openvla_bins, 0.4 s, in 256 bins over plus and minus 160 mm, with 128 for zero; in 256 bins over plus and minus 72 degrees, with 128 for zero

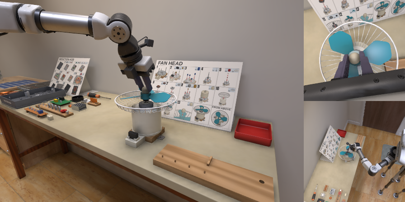R -24 -51 608, 29 68 68, 84 15 -52, 26. Base. Camera 1140, -3 -95 -32

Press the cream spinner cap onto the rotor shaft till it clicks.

128 132 129 128 128 128 87 128 128 128
